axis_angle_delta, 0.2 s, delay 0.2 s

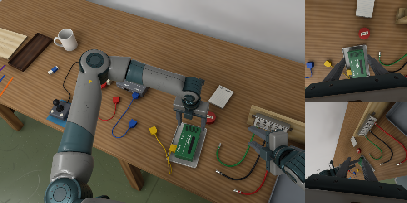R 610 -59 1061, 38 66 -65, -51 -44 -74, 44. L 602 191 894, 0 0 -100, 32 -95 0, 86. Camera 68 -187 2090, 37 41 -84, 62 -78 -10

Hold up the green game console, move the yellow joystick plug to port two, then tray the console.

right position: 0.0 0.0 0.0; rotation: -0.94 0.07 -0.33 0.1
left position: 0.0 -0.1 5.9; rotation: 0.21 0.96 -0.18 0.3
